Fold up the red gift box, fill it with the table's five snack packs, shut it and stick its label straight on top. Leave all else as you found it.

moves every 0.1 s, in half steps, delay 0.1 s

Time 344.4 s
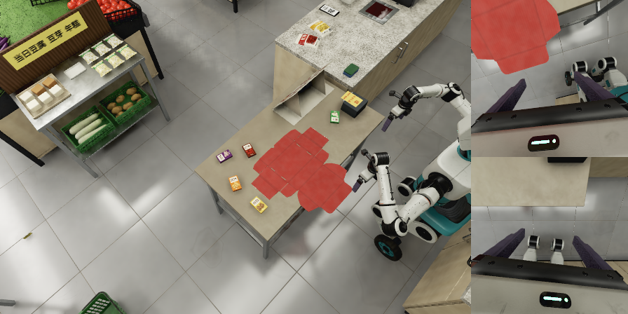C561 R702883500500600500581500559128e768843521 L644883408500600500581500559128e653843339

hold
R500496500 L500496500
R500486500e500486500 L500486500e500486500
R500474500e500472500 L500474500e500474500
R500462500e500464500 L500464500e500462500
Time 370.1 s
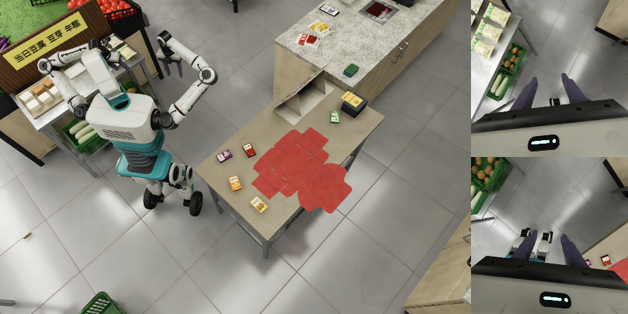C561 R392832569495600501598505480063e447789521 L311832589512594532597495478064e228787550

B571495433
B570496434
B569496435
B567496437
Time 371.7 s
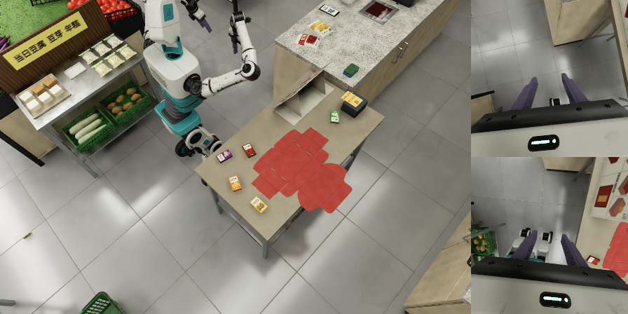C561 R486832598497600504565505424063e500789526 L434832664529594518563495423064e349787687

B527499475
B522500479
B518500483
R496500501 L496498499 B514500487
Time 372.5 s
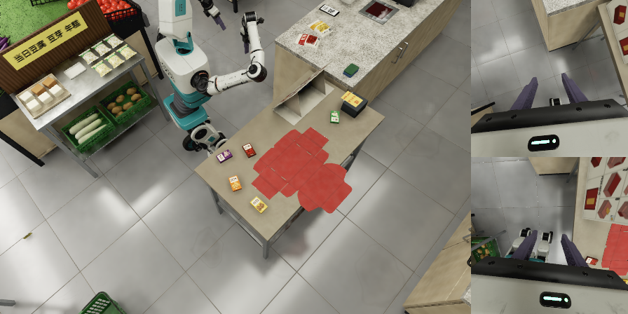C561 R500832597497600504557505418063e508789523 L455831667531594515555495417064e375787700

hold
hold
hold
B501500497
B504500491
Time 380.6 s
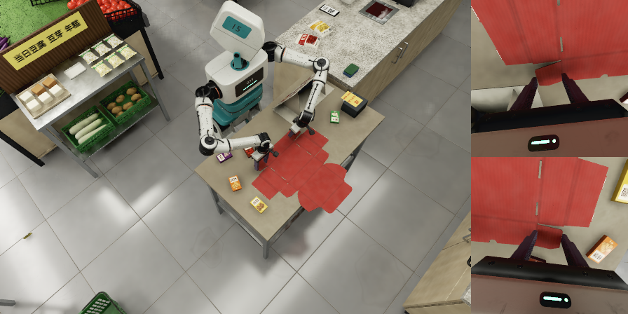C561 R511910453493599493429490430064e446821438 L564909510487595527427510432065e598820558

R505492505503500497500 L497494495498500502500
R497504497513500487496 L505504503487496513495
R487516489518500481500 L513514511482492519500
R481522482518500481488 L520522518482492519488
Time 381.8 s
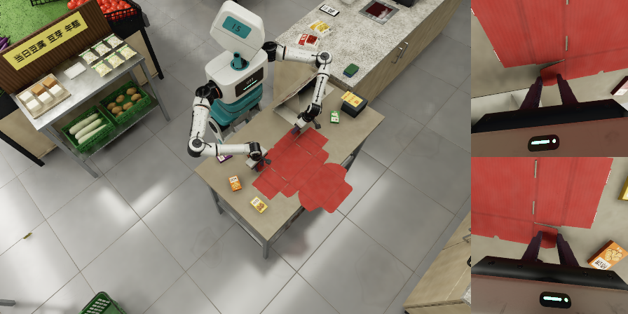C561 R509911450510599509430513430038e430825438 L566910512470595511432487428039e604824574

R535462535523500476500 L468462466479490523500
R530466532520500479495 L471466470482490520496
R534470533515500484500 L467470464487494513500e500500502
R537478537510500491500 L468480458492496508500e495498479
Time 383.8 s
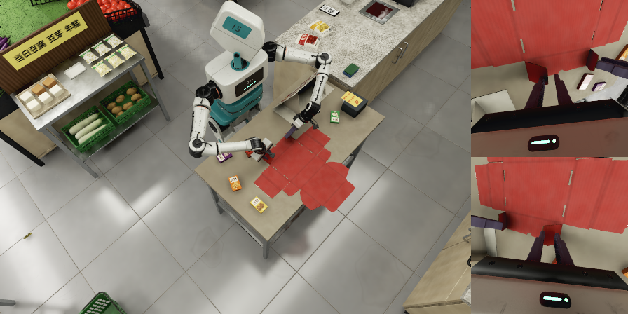C561 R521901463527593526434538435026e431826438 L554901499454589492442464427026e604826573

R476474450497500503500 L547470518501500496500
R514452452490502502512 L545448483497502488512
R541458437482502502500 L564458457494502475500
R557478417476502503521 L587480439492500465521
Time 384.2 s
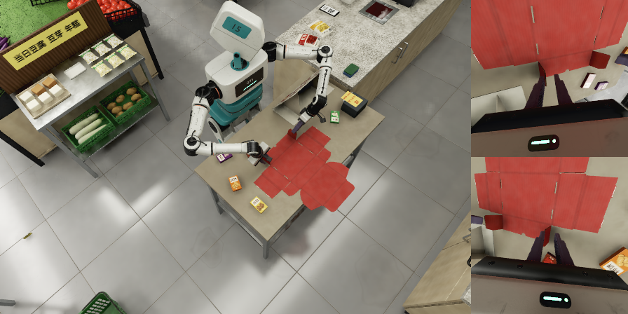C561 R519894452527594522433534434029e426822438 L565893500460591491439467428036e606820580

R566494405474502504500 L599498430491500461500
R568504400472504502509 L602508427489500459509
R566518401471504500500e575494503 L600520428489500459500
R564530403474504502508 L599532430489500459508
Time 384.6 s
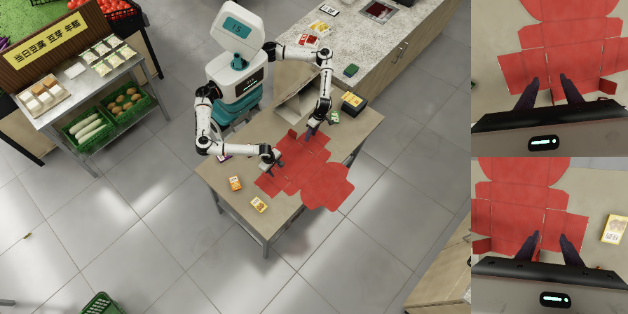C561 R533893431524597503432520430056e441820438 L587893485488598484431480430056e603816571

R566538403474502502500 L599540430489500461500e481504453
R560540410474502502500 L592540436490500463500
R537526444482502500500 L557524460493500477500
R512508481 L520510487496500491500
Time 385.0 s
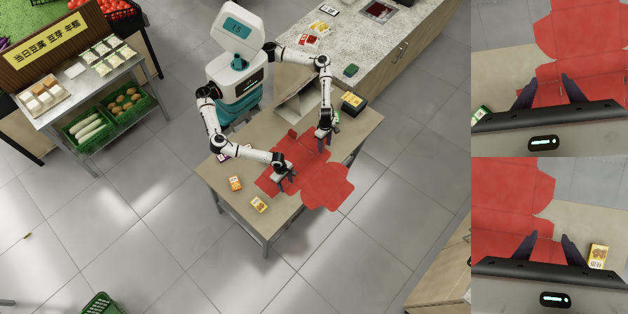C561 R546901412522597486430506429064e458822440 L606901471514597478428494431064e599817560

hold
hold
L500500498
hold
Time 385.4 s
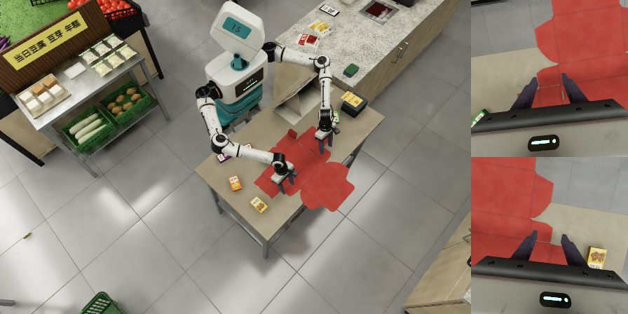C561 R547901411523596484430505429064e460823441 L608901471516596477428495431064e599818559

R507522503 L505522503
R518562508 L514562509500498500500
R523580509500498500500 L519580512
R516566507 L514566509
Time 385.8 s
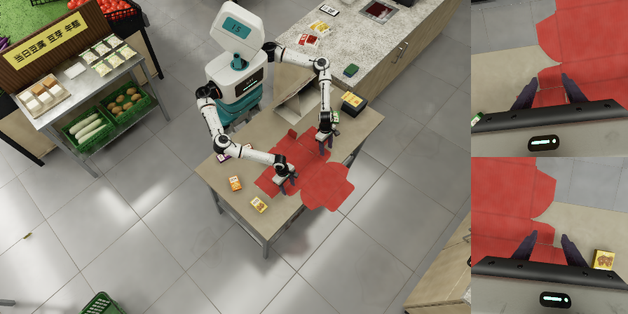C561 R549910412523596484430505429064e463826442 L609910472516596477428495430064e599821559

R510538508 L502538500
R513512511 L490514490e493504485
R513500513 L487502487e493492487
R508498506 L492500492e497494497
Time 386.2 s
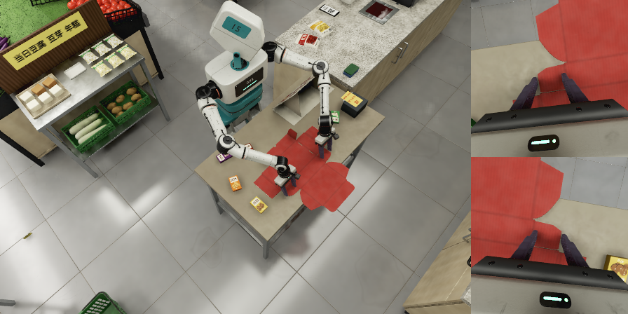C561 R552916414523596484430505428064e467831444 L610916472516596477428496430064e598826558

R505494503 L495496495e500498498
R505490503500500500500 L495490495500500500500e499498494
R505484505497502503500 L495486495503498497500
R505482505495502503500 L495482495503498495500
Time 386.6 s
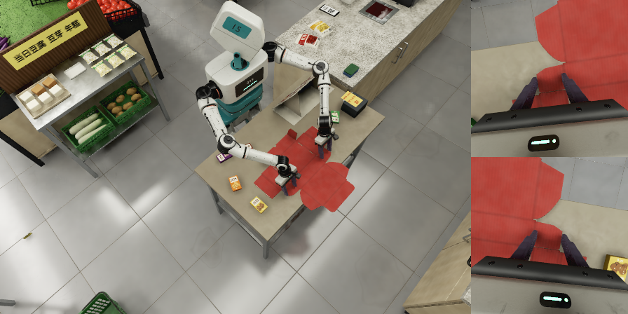C561 R552915414522596483430503429064e467830444 L609915471517596478429497430064e598825557

R508482506495502505500 L495480495505498495500
R508482506495502505500 L494480493505498495500
R508480506495502505500 L494482491505498495500
R508482508494502508500 L492482492507498494500
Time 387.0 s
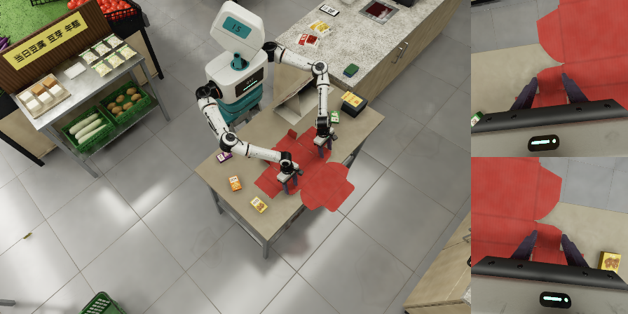C561 R553912414517596477429496430064e470828445 L609912471522596483430504429064e596823554

R510482510492502508500 L491480490508496492500
R513480511492504508500 L490482490508496492500
R508488506498502502500 L492488494502498498500
R500500500508498492500 L498498500492502508500
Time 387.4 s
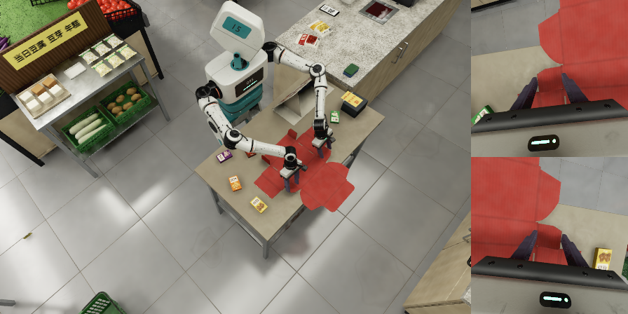C561 R554908416510595471427487432064e476825448 L608908469529595490432513427064e592821548

R490512494517494484496 L506510509485506516496
R483520488518492481500 L514522517482508519500
R480526484516492482488 L517528519483508516488
R484528483515494484500 L516528517485506514500
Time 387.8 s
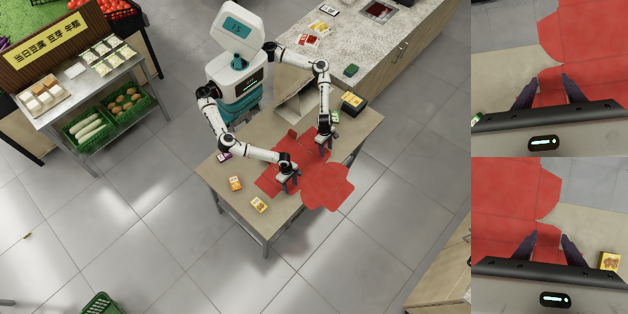C561 R552911414521596483430503429063e468827444 L610911472517596478429497430058e598823557

R494522491512496489497 L507522505488504511500
R509508502507498494500 L496508491494502508500
R516492509503498497494 L493492485497500505492
R512478508 L493478489e498484490
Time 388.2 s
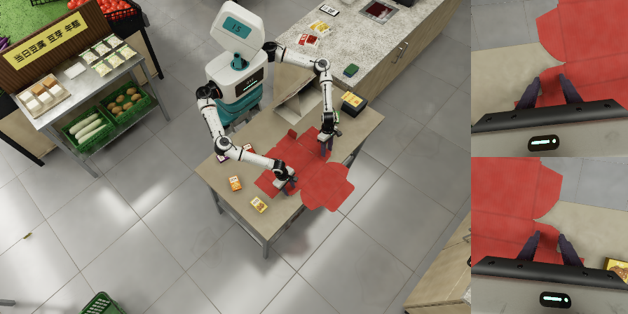C561 R551914412528595490432512427045e463832442 L611914473510595472428488432045e601827563

R516466517505498495490 L484466483495504505491
R519460522513494487500 L479458480487508513500
R530462532520490481493 L467460473480510519492
R529466530520490481500 L469466470480508521500
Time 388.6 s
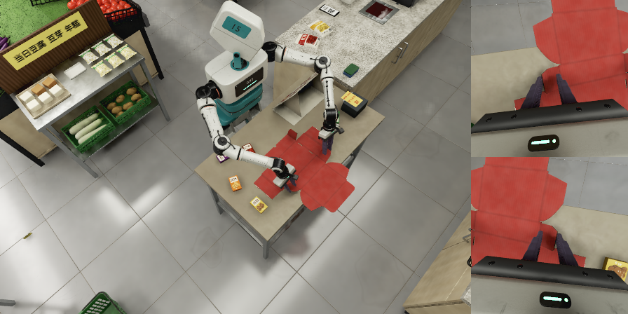C561 R554906415534594496435521427030e462829442 L609906470504594465427479435030e601824565

R530470534517492484496 L464470467484508518496
R532474540511496487500 L462474468488506511500
R535486543506498492500 L458486467493502506500
R536500543 L457500463
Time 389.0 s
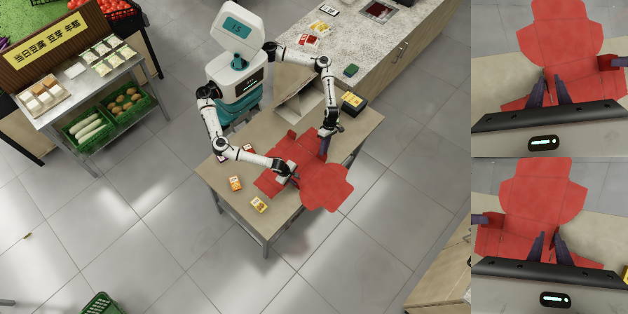C561 R561900423544589508441535427026e460831441 L601900463492589456427465441026e602826567

R540516540 L460514460e483500461
R537528537 L465528463
R529536530 L471536470
R524542523 L476544477
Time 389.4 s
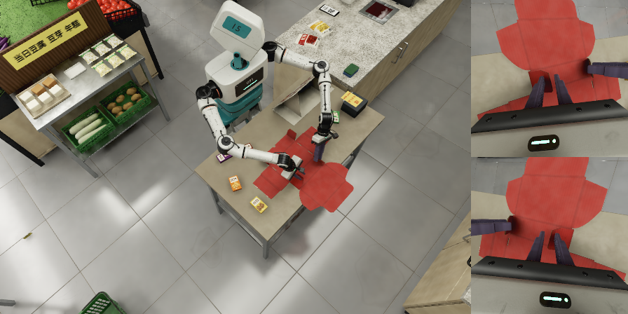C561 R569904431544589509442536427026e466832444 L592904455492589455427464442026e599826559

R516540517 L484540483
R510530510 L490532490
R505518505 L495518495
hold
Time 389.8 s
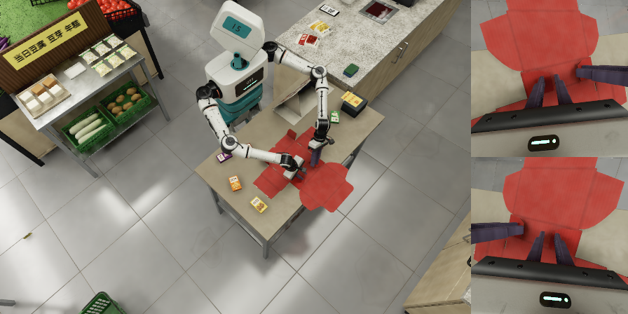C561 R572912435545589508442536427026e471836446 L589912452492589455427464442026e596831554

R495488495 L505486505
R484460485 L516460515
R471442470 L529444528
R460446458 L540448542e526468541
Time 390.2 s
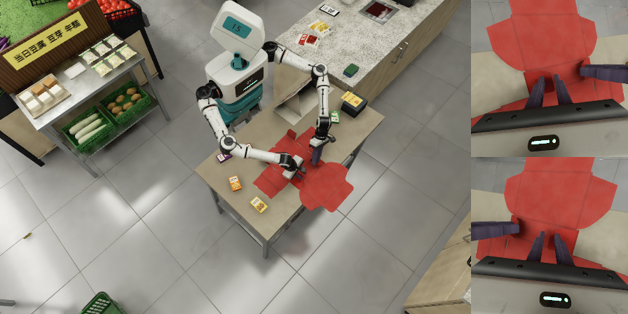C561 R570906432545589508442536427026e469834445 L592907454492589455427464442026e597830556

R452466451e457476481 L548466550
R447488447e458484485 L553486553
R447482457500500502503e464490488 L543482552504500501503
R450460481500500508500e465474490 L521458547508500500500
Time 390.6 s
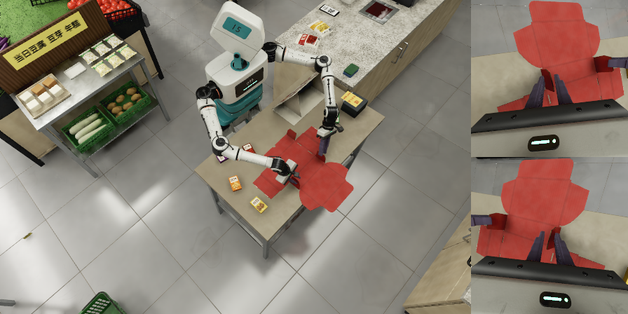C561 R559900422544589508442536427026e460830441 L602900465492589455427464441026e602825567

R439450495498502517516 L505450558516500498516
R413470497496504528500 L502472588528498498500
R394496495497504533512 L504496608534496496526
R386520495498504537500 L503520614536496496500
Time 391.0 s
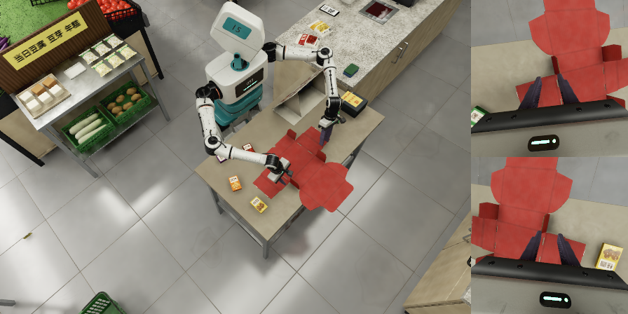C561 R543892420531595506436525428052e452823439 L604892481494595469428474436052e604819575

R387538497498504537511 L503538614536496498511e504488528
R388550497498502535500 L505550612536496498500
R415544497498502527500 L503544584528498498500
R461522499 L499522539
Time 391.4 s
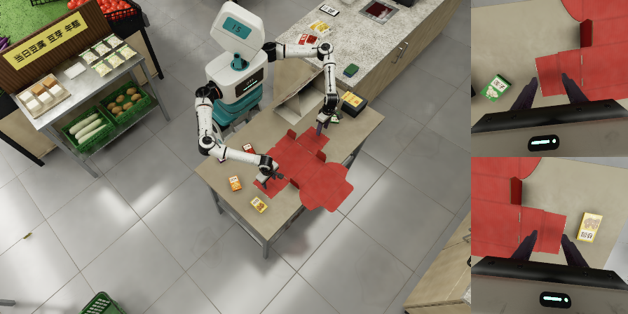C561 R519901419506600503430507429064e444821438 L605901505497600494429493430064e606816582

L500506510
hold
R500500502
hold
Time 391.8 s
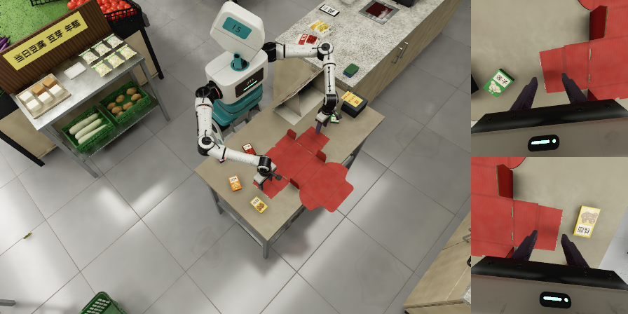C561 R516902419503600503429504429064e443821438 L605902508497600497429496430064e606817583

hold
R495542497 L495540497
R493580495 L493578495
R493578497 L495578497
R498550500 L495552497
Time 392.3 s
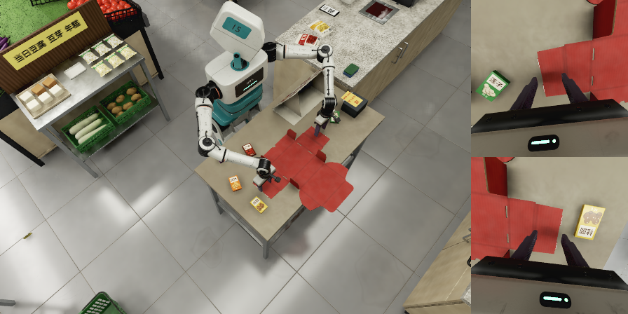C561 R515911419503600503429504429064e444825438 L604911507497600497429496430064e606821581

R506524509 L490524492
R513506513 L487506487
R513502513 L487504487
hold
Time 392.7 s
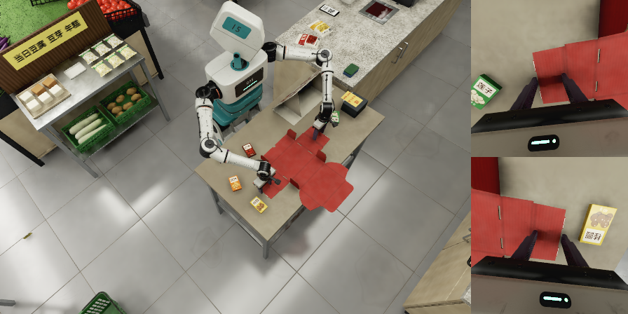C561 R516917420503600503429504429064e445828438 L602917506497600497429496429064e605824578

hold
R505500505500500500500 L495502495500500500500e499492494
R505496505 L495498495
R505492505498500502500 L495492495502500498500
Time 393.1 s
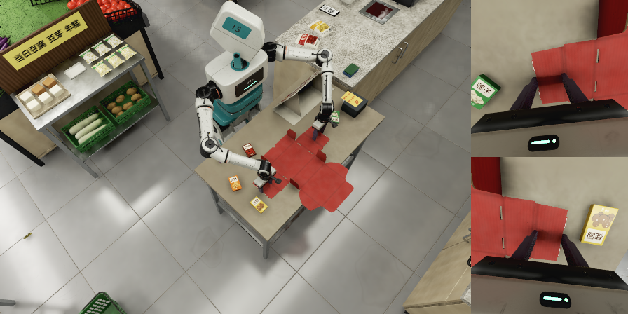C561 R516917420502600502429503429064e446828438 L602917505498600498429497429065e605823577

R505486505495500505500 L495486495505500495500
R505482505492500508500 L495482495508500492500
R506480507490500510500 L492480494512500489500
R508478508487500513500 L492480492513500487500
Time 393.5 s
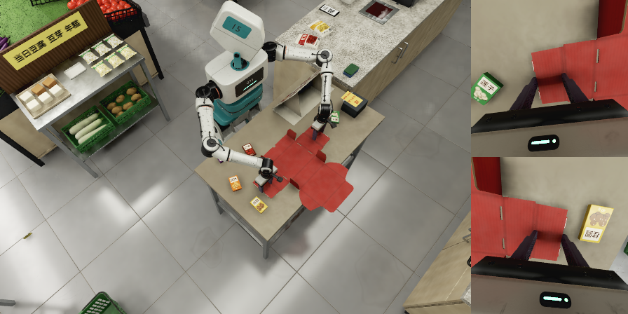C561 R516915420498600498429497430064e448826438 L602915505502600502430503429065e604821574

R510478510483500516500 L491478490517502484500
R513480513483500516500 L489478486517502484500
R516480515485498516500 L484480485515500484500
R518482516485498516500 L482482484513500485500
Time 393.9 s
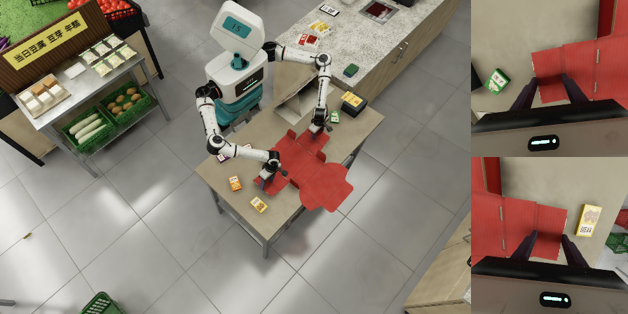C561 R517911421485598485430479432065e456822440 L601911504515598516431522431065e601818563

R521484520487500513500 L481484482513500487500
R521488520488500511500 L481486482511502487500
R510488510488500511500 L489488488511500487500
R506492507492500508500 L494490493506500492500
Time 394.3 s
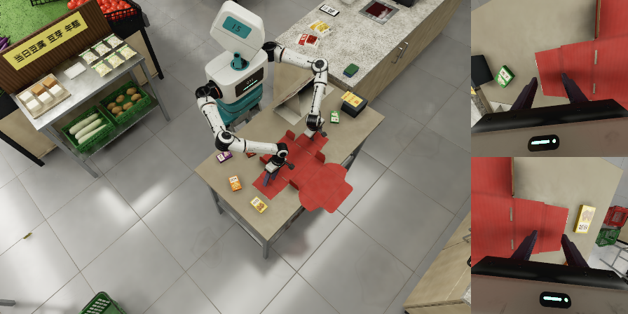C561 R521907425474593474434464434064e467821443 L597907501526593526434537434064e595817552

R500498500500500500500 L500498498500500500500
R492508492511500487500 L510508508489500513500e523492538
R484516483523500476500 L516516517477500524500
R482522484530500471500 L517522519470500529500
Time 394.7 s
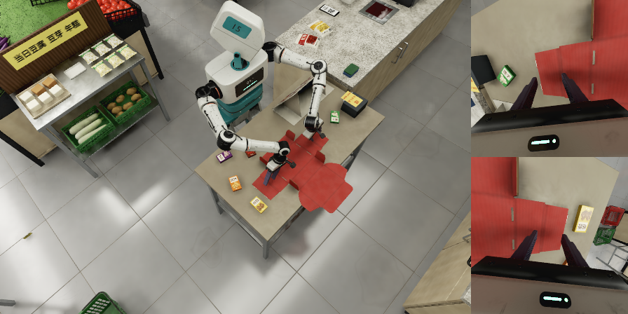C561 R521907424475593474434464434064e466821443 L598907501525593525434536434064e595817552

R482524484532500468503 L517526519468500532503
R481524482528500471500 L519524518472500529500
R481524480523500476494 L519522518477500524494
R486524485517500484500 L513524513484500518500
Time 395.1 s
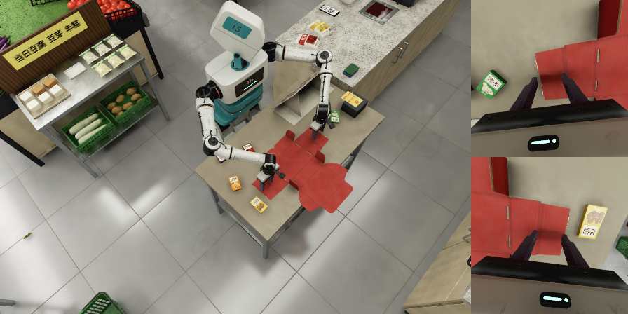C561 R517912421497600496429495430064e448825438 L601912505504600503429505429064e604820573

R494524493512500489489 L508524506489500513491
R503514503506500492500 L497514497493500506500
R510498510505500495500 L490498490495500503487
R511480512503500497500 L487476489497500503500
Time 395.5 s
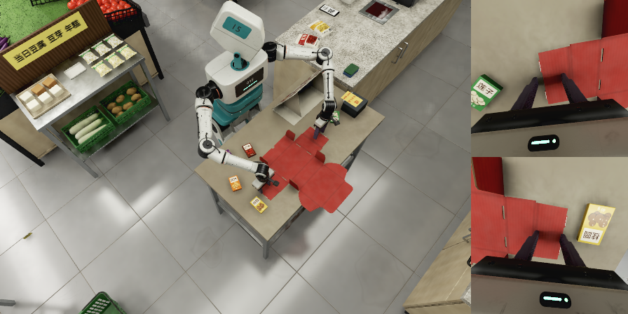C561 R515916419507600506429509430056e442829438 L603917507494600494429491430056e606824581

R508460508503500497494 L492460492497500503496
R510446510503500497500e494492499 L490446490497500503500e501474504
R516438515503500497494e500468498 L484440485497500505494e500470498
R522438524503500497500 L478436474
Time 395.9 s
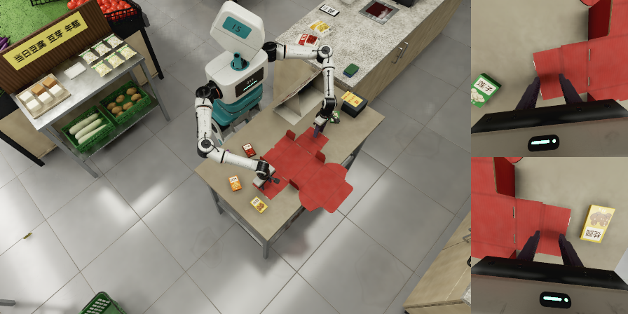C561 R518908421509599509430513430050e441827438 L601909504491599491430487430050e606821583

R529434530503500497494 L471436472498500502494
R538438539503500497500 L461436462497500505500
R545444543503500497494 L455444455497500505494
R550456550505500495500 L452456451495500505500
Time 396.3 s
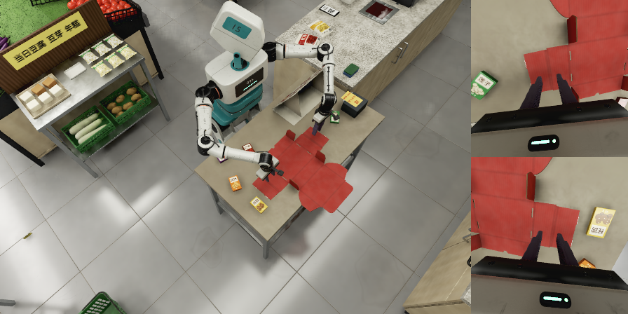C561 R524894428511599511430516430038e444820438 L594894498489599489430484430038e605816579

R550468550507500494496 L450470450493500506496
R550482550507500494500 L450482450493500506500e489492461
R552492550506500492500 L449492448494500508500e487494460
R548504549506500492500 L452502451494500508500
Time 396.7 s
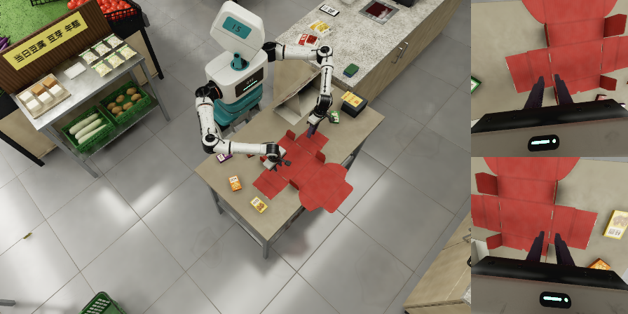C561 R535887439515598515431521431028e451817439 L583887487485598485431478431028e603813571

R543508544507500494500 L457508456493500506500
R526504525 L476504475
R500498500 L502500502
R460492460495500503500e472484494 L540492540505500495500
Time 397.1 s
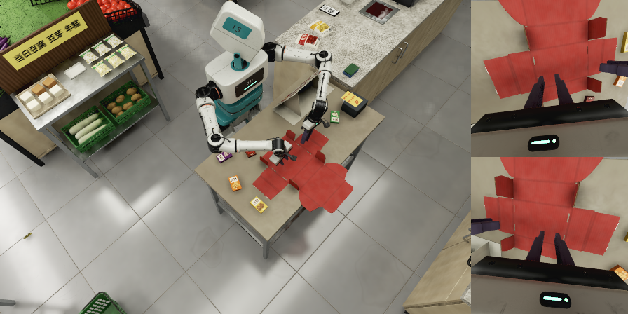C561 R544888447519596519432527432028e456819440 L575888478481596481432473432028e601814564

R426492427490500509500 L572492574510500490500
R408516410485500516500 L590516590515500486500
R412534411484500518500 L588534589517500484500e513500548
R446494445489500513500 L556496555512500489500e504480528
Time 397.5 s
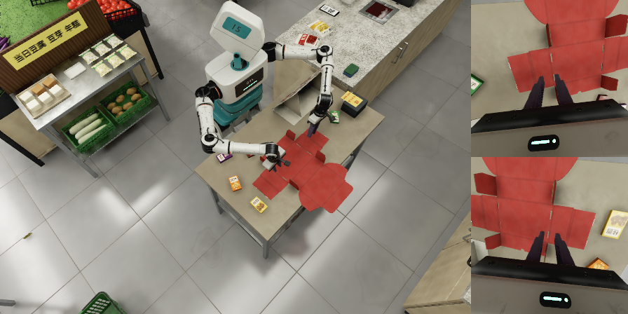C561 R530888434513598512430518431028e448817438 L588888492488598487430482431028e604813574

R481444482 L519444518e498470511
R498448500 L501448504
L498482500502500500500
R502500500 L500500498
